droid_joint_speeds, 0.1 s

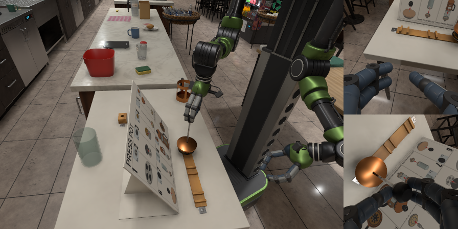R joints -36 16 87 0 -107 2, 529 98 187, 48 32 -82, 68 46 58, 20, tips 0 -19 144, 12 18 146, -12 19 146. L joints 63 -10 84 54 -110 -6, 376 369 92, 80 -19 -57, -24 -97 0, 24, tips 0 21 146, 12 -20 147, -12 -20 146. Torso joints 831. Base. Camera 885 546 642, -41 -67 -62, -88 48 5

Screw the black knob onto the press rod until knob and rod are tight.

[-0.27, 0.25, -0.35, 0.18, 0.23, 2.56, 0.96, 0.000, 0.000, 0.000, 0.000, 0.000, 0.000, 0.000, 0.000, 0.000, 0.00, 0.00, 0.00, 0.00, 0.00, 0.00, 0.81, 0.000, 0.000, 0.000, 0.000, 0.000, 0.000, 0.000, 0.000, 0.000, 0.000, 0.000, 0.000, 0.00]
